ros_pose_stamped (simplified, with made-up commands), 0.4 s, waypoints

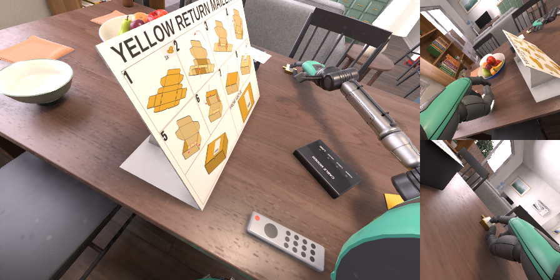R 636 -668 740, 36 -26 -90, 84 -33 43, 0, tips 32 78 95, 32 117 118, 6 40 64, -10 38 59, -22 37 55. L 442 127 1060, 11 -8 -99, -78 61 -14, 0, tips 33 -78 95, 29 -110 122, 5 -40 64, -10 -38 58, -22 -38 54. Base. Head -26 33. Camera 222 -38 1114, 53 -37 -77, -41 -90 15
right_pose: {position: {x: 0.6361, y: -0.6678, z: 0.7395}, orientation: {x: 0.813, y: 0.537, z: 0.080, w: 0.212}}
right_gripper: {position: 0.0000}
right_thumb: {thumb_x: 0.0325, thumb_y: 0.0781, thumb_z: 0.0946}
right_index: {index_x: 0.0321, index_y: 0.1168, index_z: 0.1184}
right_middle: {middle_x: 0.0056, middle_y: 0.0403, middle_z: 0.0643}
right_ring: {ring_x: -0.0096, ring_y: 0.0380, ring_z: 0.0590}
right_little: {little_x: -0.0219, little_y: 0.0374, little_z: 0.0549}
left_pose: {position: {x: 0.4416, y: 0.1269, z: 1.0601}, orientation: {x: -0.438, y: 0.896, z: -0.061, w: 0.032}}
left_gripper: {position: 0.0000}
left_thumb: {thumb_x: 0.0325, thumb_y: -0.0781, thumb_z: 0.0946}
left_index: {index_x: 0.0290, index_y: -0.1095, index_z: 0.1217}
left_middle: {middle_x: 0.0052, middle_y: -0.0404, middle_z: 0.0642}
left_ring: {ring_x: -0.0097, ring_y: -0.0378, ring_z: 0.0585}
left_little: {little_x: -0.0220, little_y: -0.0378, little_z: 0.0543}
base: {forward: 0.0000, left: 0.0000, turn_left: 0.000}
head: {pan: -0.455, tilt: 0.577}

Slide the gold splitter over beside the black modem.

right_pose: {position: {x: 0.5796, y: -0.6612, z: 0.7316}, orientation: {x: 0.804, y: 0.566, z: 0.060, w: 0.172}}
right_gripper: {position: 0.0002}
right_thumb: {thumb_x: 0.0325, thumb_y: 0.0783, thumb_z: 0.0944}
right_index: {index_x: 0.0263, index_y: 0.0914, index_z: 0.1258}
right_middle: {middle_x: 0.0056, middle_y: 0.0403, middle_z: 0.0642}
right_little: {little_x: -0.0212, little_y: 0.0370, little_z: 0.0550}
left_pose: {position: {x: 0.4426, y: 0.1252, z: 1.0600}, orientation: {x: -0.438, y: 0.896, z: -0.060, w: 0.032}}
left_thumb: {thumb_x: 0.0325, thumb_y: -0.0777, thumb_z: 0.0948}
left_middle: {middle_x: 0.0052, middle_y: -0.0404, middle_z: 0.0641}
left_ring: {ring_x: -0.0098, ring_y: -0.0380, ring_z: 0.0591}
left_little: {little_x: -0.0219, little_y: -0.0378, little_z: 0.0543}
base: {forward: -0.0001, left: -0.0001, turn_left: 0.000}
